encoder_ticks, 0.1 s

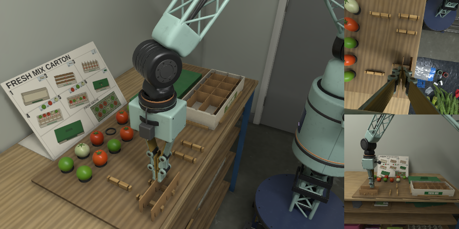R joints -59 44 94 0 42 149, 460 709 96, 0 0 -100, -100 0 0, 2. Torso joints 147. Base. Camera 161 1184 695, 39 -72 -58, -88 -48 1
1379,2545,3123,2047,2522,3744,2,147,0,0,2048

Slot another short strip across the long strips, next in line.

1384,2512,3122,2048,2555,3734,0,147,0,0,2048
